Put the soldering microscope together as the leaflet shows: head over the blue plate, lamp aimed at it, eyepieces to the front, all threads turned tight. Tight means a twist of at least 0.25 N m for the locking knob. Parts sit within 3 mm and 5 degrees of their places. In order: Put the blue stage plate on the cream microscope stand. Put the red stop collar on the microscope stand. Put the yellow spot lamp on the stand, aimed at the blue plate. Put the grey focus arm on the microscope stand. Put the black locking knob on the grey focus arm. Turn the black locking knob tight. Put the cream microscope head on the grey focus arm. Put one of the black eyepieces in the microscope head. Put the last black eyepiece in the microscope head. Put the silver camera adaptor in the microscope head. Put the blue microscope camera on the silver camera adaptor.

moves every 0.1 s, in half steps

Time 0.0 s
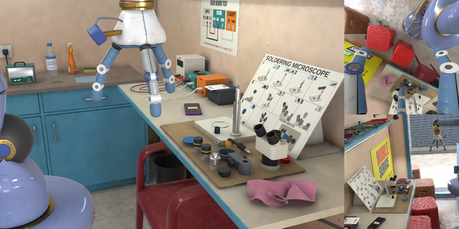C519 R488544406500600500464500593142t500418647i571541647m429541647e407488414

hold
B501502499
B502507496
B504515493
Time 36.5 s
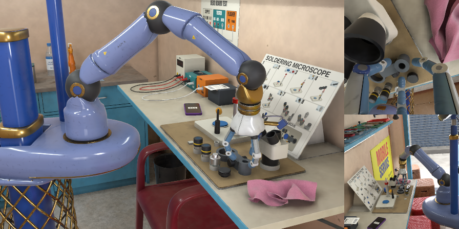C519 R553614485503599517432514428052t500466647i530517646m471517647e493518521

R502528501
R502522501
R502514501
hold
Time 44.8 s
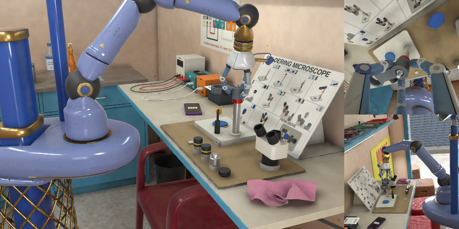C519 R557581547498598521438515423043t500470646i525514646m474514647e478505546

R500476500i501501501m499501500
R499458497500496500500t500498500i502501500m498502499
R495456482499480494500i502501500
R489468465498462492500m499501500
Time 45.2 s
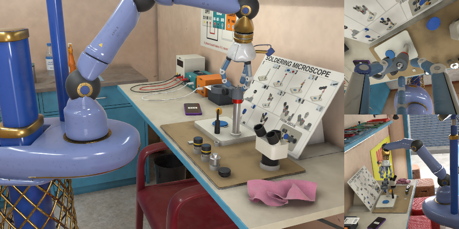C519 R556573544499598520445516418047t500468646i527515646m473516646e477503545

R482484443496442488500
R480496428494428487500
R478502422492420486500
R477504421493418488500
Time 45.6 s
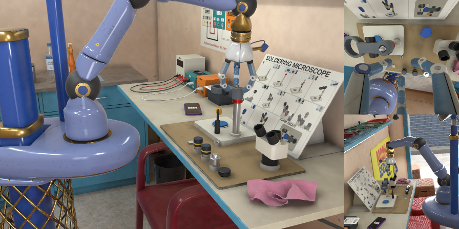C519 R552572529499599516495516401048t500468646i527516646m473516647e474501539

R477504421493418488500
R477504421493418488500
R478502422493418488500
R477502421494418491500
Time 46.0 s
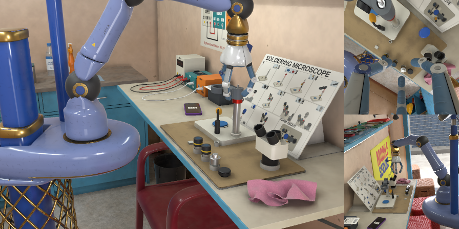C519 R547573513500599511552509415048t500468646i527516646m473516647e471499532

R477504421493418493500
R477504421492416495500
R478502422492416495500
R478504422492418495500
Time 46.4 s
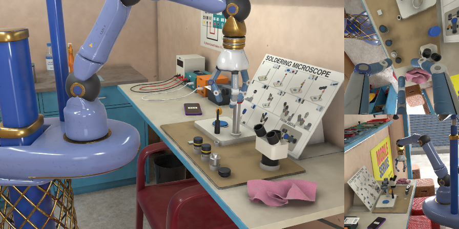C519 R542574496499600505591503460048t500468646i527516646m473516647e469498526

R478516422492420497500
R479534429494424498500
R485566445494442498500
R490592467496464500500
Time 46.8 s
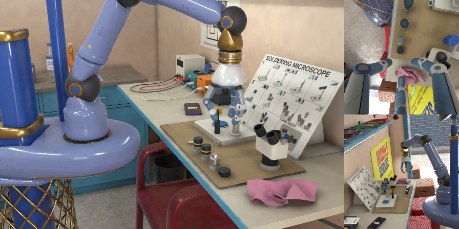C519 R539584483500600501600500506048t500468646i527516646m473516647e470499521

R495608485497482501500
R499612494e537524495
R500606500
R501596503
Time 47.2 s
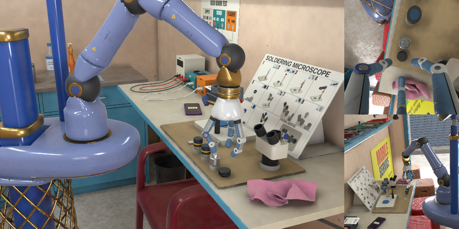C519 R538604481499600501599501511048t500468646i528516646m473516647e477504519

R499576502
R498552499
R500524500
hold
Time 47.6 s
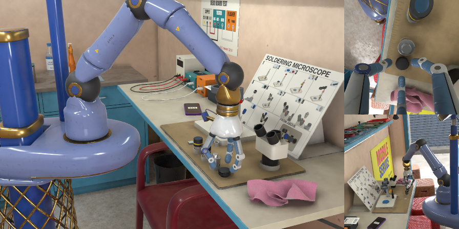C519 R538616481499600500599501511048t500468646i528516646m473516647e481508517

hold
hold
R500506500
R502514501
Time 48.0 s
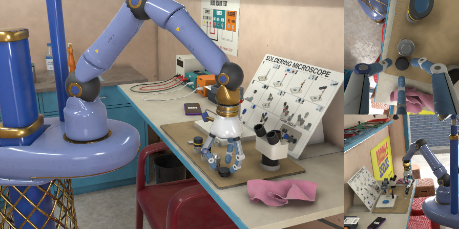C519 R538617482499600500599501511048t500468646i528516646m473516647e481508517

R502522501
R500526500
R500522500
R500514500
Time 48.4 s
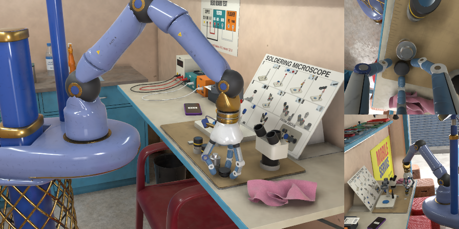C519 R539621482499600500599501511048t500468646i528516646m473516647e483510516

R500506500
hold
hold
Rt500505500i496498500m505497500
Rt500511500i491495500m510494500
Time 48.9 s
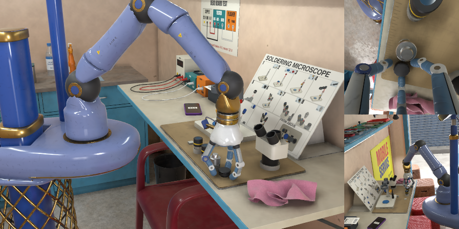C519 R539622482499600500599501511042t500471646i526515646m475514647e484510516

Rt500511500i490495500
R500500500t500503499i495497498m505497498
Rt500507497i490494495m510494495
Rt500512494i484491492m516491491
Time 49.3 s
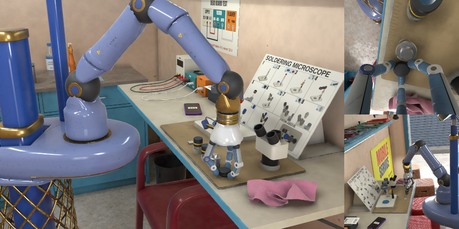C519 R539622482499600500599501511031t500476646i520512646m480511646e484510516

hold
hold
R500472500m515492493
R500442500
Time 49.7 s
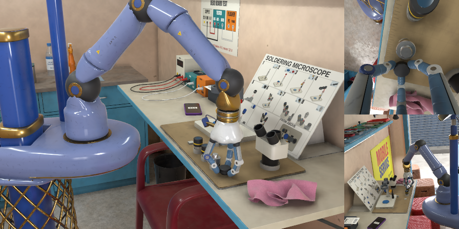C519 R539618482500600500599500511030t500477646i520512646m480511646e483509516

R499412502i486491493
R500396504500496500500
R505390518500480500500
R509398534500460500500
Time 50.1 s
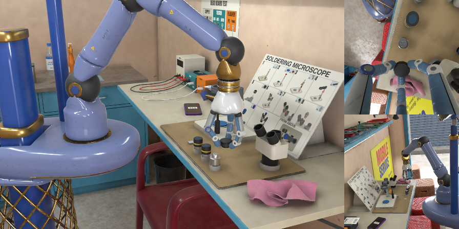C519 R539597484500600500598500520030t500477646i520511646m481511646e475502519

R516422553500436500500
R519448567500420500500
R522464573500414500500
R521470575500412500500
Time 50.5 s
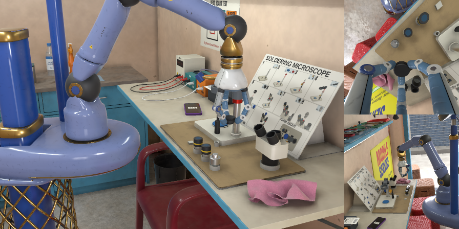C519 R543587498501600500572500570030t500477646i520511646m481511646e469499523

R519470574499412502500
R520470572500414500500
R522470573500414500500
R521470575500412500500
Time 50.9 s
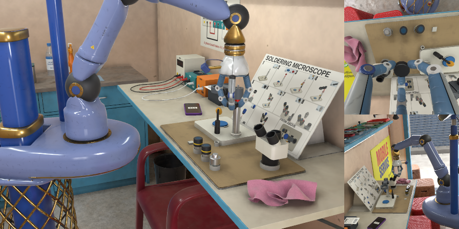C519 R547580513501600499517500599030t500477646i520511646m481511646e468498525

R521468575500412500500
R521468575500414500500
R520470572499414502500
R520472572497414501500
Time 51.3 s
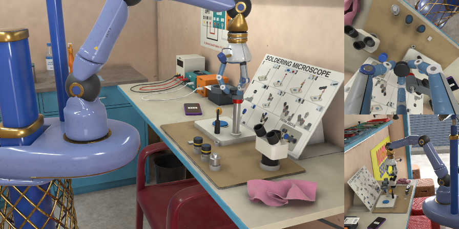C519 R552574529501600499455501589030t500477646i520511646m481511646e470498528

R520470572498414499500
R520470572500416500500
R519476564500424500500
R516486553500436500500
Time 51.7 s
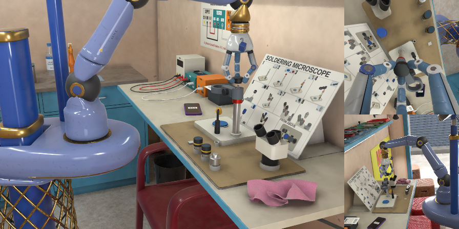C519 R556568543502600499414502550030t500477646i520511646m481511646e474500530

R508500536500456500500
R505514522500476500500
R502514508500490500500
hold
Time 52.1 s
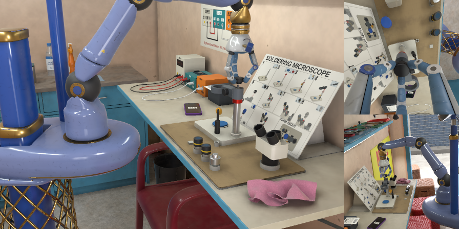C519 R557570547502600499406502535030t500477646i520511646m481511646e476502531

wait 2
R500500500
R500502500
R500508500
R500512500
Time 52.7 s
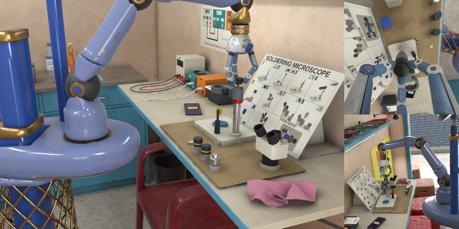C519 R557571547502600499406502535030t500477646i520511646m481511646e476502531

R500512500
R500510500
R500506500
hold
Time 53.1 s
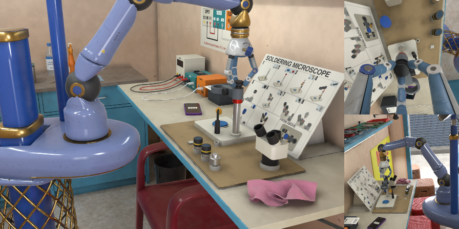C519 R557573547502600499406502535030t500477646i520511646m480511646e476502531

hold
R498500499500546500500
R498500499503594499500i486490493
R500500500503618499500
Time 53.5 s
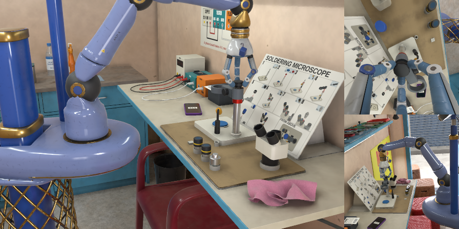C519 R557573547502600499422502563030t500477646i520511646m481511646e476502532

R498500499501620498500
R498500499501620498500
R498500499501618498500e497500524
R498500499503618499500
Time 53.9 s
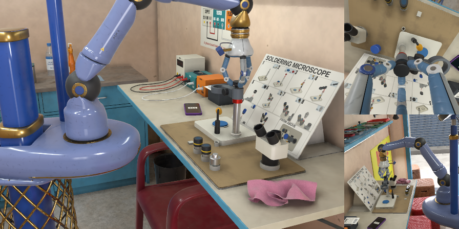C519 R557573547502600499497501600030t500477646i520510646m481511646e475501536

R498500499501620498500
R498500499501620498500i485492493m514491493
R500498500501620498500
R500500500503618499500
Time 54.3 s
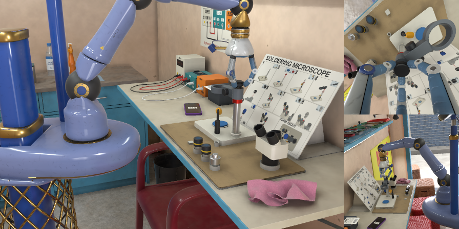C519 R557573547501600499574500567030t500477645i520511646m481511646e475502540

R498500499503618499500
R498500499501618498500
R500500500501620498500
R499498502501620498500
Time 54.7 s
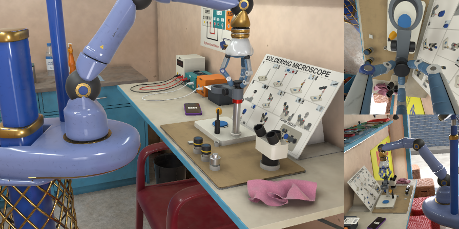C519 R557574547501600499599499488030t500477645i520511646m481511646e475502543

R500500500501620498500
R500500500501618498500
R500498500501618498500
R500500500501618498500m513490493
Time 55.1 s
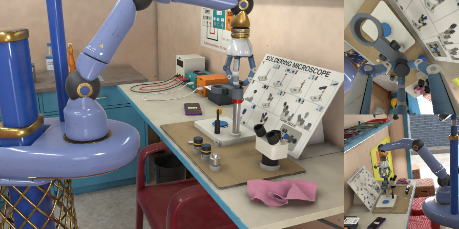C519 R557574547501600499556499417030t500477645i520511646m481511646e475502546

R500500500501620498500
R500498500501620498500
R500498500501620498500e497504527
R500500500499618497500
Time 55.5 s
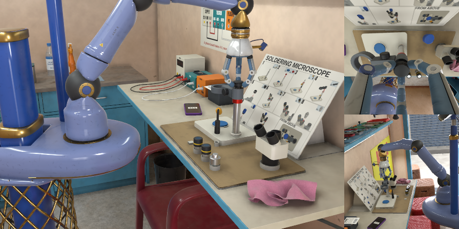C519 R557574547501600500474500404030t500477646i520511646m480510646e475503550

R500500500499618497500
R500498500501620498500
R500498500503612499500t500509497i489493495m511493495
R500498500501572498500t500503499i496498499m504498499
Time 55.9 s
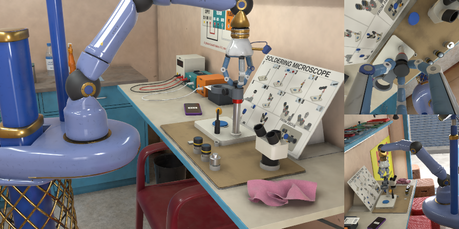C519 R557574547501600499411501455030t500477646i520511646m480511646e475504555

R500498500500528500500t500499500i501500500m499500500
Ri501501500m499500500
Rt500499500m498500500
Rt500498500i501501500m498501500
Rt500497499i502501499m498501499
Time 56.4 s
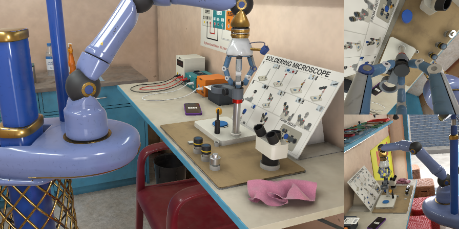C519 R557573547501600499406501467035t500474646i522512646m478512646e475505556

hold
Rt500499500i502501500m498501500
Rt500499501i502502501m498502501
R500500500500492500500t500499501
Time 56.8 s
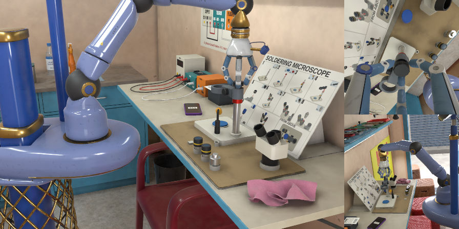C519 R557574547501600499406501466040t500472646i525514646m476514646e475505556

R500500500500454500500t500499501
R498500499497412501500m499501500
R498500499497390501500t500499500
R500500500499386502500
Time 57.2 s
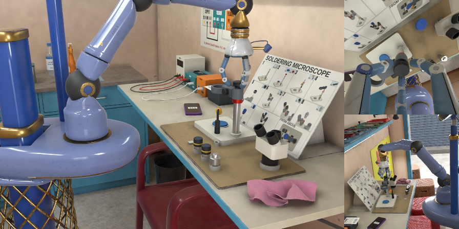C519 R556574547501600499443500418042t500471646i525515646m475515647e475504553

R501500498499386502500
R500500500499384502500
R500500500499384502500
R500500500499386502500
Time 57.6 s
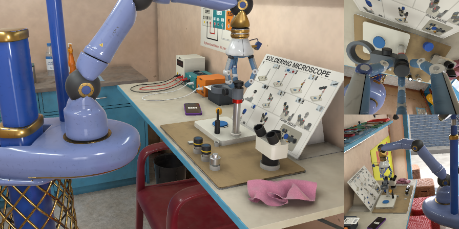C519 R557574547501600499513499401043t500470646i525515646m474515647e475503549

R500498500499386502500
R500498500499386502500
R500500500499384502500
R500500500499384502500
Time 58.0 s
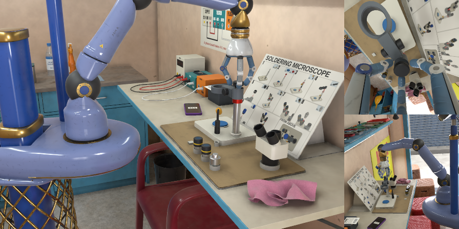C519 R557574547501600499587498451043t500470646i525515646m474515647e475502545

R500500500499386502500
R500500500499386502500
R500500500499384502500
R500500500499384502500
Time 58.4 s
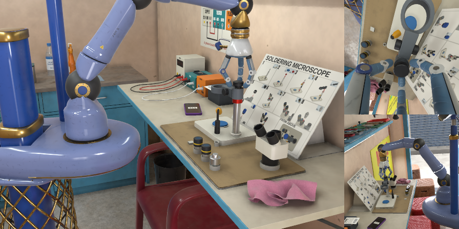C519 R557574547501600499595499532043t500470646i525515646m474515647e475502541

R498500499499386502500
R500500500499386502500
R500498500499386502500
R500500500497384501500
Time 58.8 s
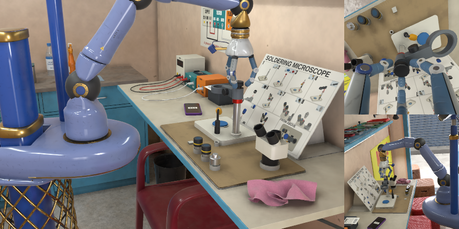C519 R557574547501600499541500591043t500470646i525515646m474515647e475502537

R500500500497384501500
R500500500499386502500e503500492
R500500500499386502500
R500500500499384502500
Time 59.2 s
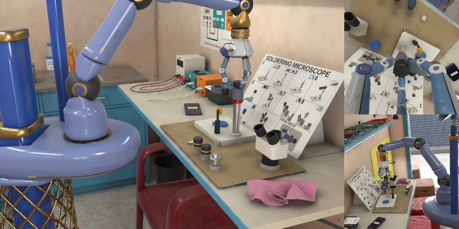C519 R557574547501600499460501592043t500470646i525515646m474515647e476501535

R498498499497384501500
R500500500499386502500
R500500500499386502500
R500500500499392502500t500502500i498499500m502499500
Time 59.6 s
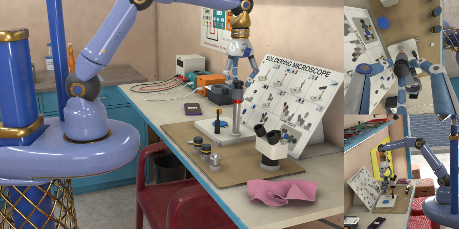C519 R557574547501600499405501533043t500470646i525515646m474515647e476502532

R500500500499430502500t500504500i496498500m504497500
Rt500504500
R500500500t500504500i496498500m504498500
Rt500504500i496497500m504498500
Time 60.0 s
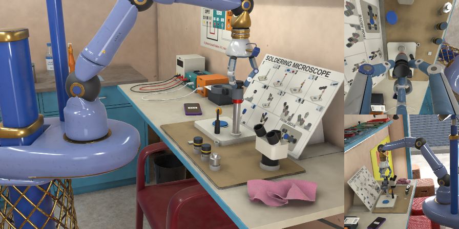C519 R557574547501600499401501512033t500475646i521513647m479512647e477502530

Rt500502500i499499500m501499500
Rt500504498i494497497m506497497
Rt500509496i488493494m512493494
Rt500512495i484491492m516491492
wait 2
R500498500501546498500
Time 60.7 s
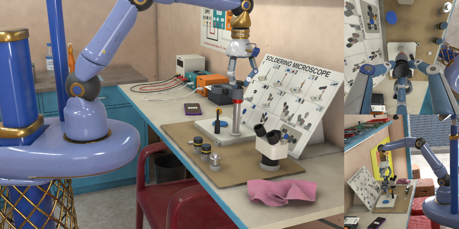C519 R557574547501600499401501515030t500477646i520511646m480511646e477502530

R500498500501592498500
R500498500501614498500
R500498500501614498500
R498498499501616498500
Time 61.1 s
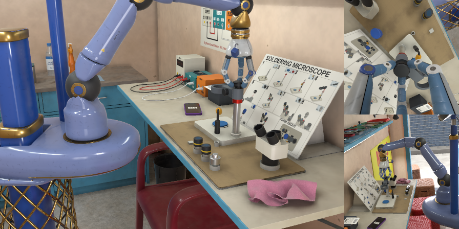C519 R557574547501600499442501582030t500477646i520511646m481512646e476502533

R498498499501616498500
R500498500501616498500
R500498500501614498500
R500498500501614498500
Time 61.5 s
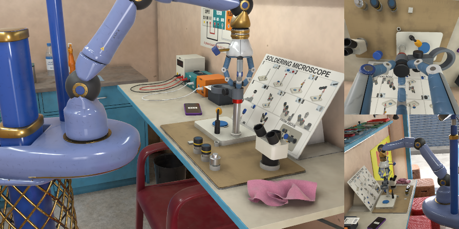C519 R557574547501600499521501598030t500477646i520511646m481512646e476501536

R498498499501616498500
R498498499501616498500
R498498499501616498500
R500498500501614498500i484493493m514490493
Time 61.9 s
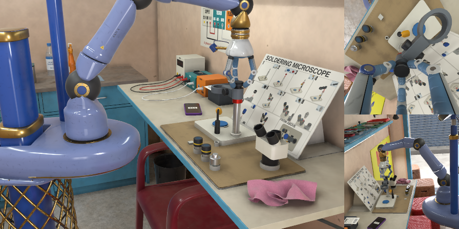C519 R557574547501600499587500550030t500477646i520511646m481512646e475501540

R500498500502614497500
R500498500502616497500
R498498499501616498500
R500498500503616499500
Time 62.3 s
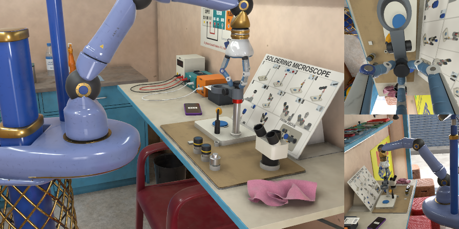C519 R557574547501600499595499469030t500477646i519512646m480511646e475502543

R500498500501616498500
R498498499501614498500e497504524
R498498499501614498500
R498498499501616498500
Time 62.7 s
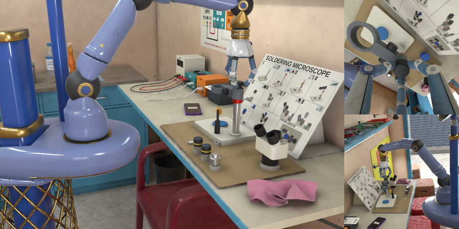C519 R557574547501600499542499409030t500477646i519512646m480511646e475502547

R498498499501616498500
R500498500501614498500
R500498500501614498500
R500498500501616498500
